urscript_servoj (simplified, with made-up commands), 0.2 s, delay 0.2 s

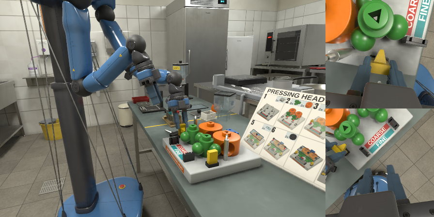R joints 22 -12 138 0 -107 -4, 372 -333 1034, 32 -13 -94, -31 -95 3, 26. L joints -44 31 55 10 -68 -31, 483 -226 881, 11 -32 -94, -96 -29 -1, 31. Torso joints 781. Base. Camera 371 -1056 1208, 3 96 -28, 100 -4 -3
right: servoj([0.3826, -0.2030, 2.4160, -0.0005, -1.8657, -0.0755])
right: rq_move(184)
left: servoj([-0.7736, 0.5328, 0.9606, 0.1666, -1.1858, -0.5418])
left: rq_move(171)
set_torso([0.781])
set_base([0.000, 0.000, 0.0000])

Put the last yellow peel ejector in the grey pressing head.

right: servoj([0.3840, -0.1995, 2.4126, 0.0003, -1.8669, -0.0765])
left: servoj([-0.7761, 0.5434, 0.9177, 0.1634, -1.1499, -0.5432])
left: rq_move(141)
